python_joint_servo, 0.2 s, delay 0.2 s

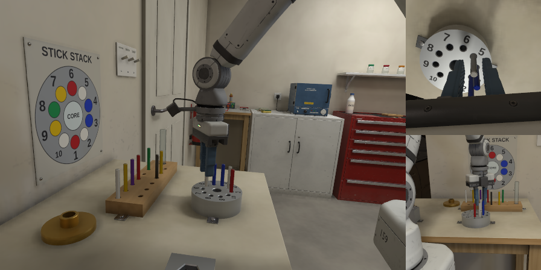R joints 14 28 113 0 39 -49, 529 -114 83, 0 0 -100, 58 -82 0, 24. Torso joints 502. Camera 398 442 283, 25 -95 -20, -96 -26 5
arm.servo_j([0.236, 0.481, 1.974, -0.006, 0.686, -0.848])
arm.gripper.move(0.024)
torso.move(0.502)

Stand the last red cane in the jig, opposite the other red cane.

arm.servo_j([0.236, 0.450, 1.960, -0.006, 0.731, -0.853])
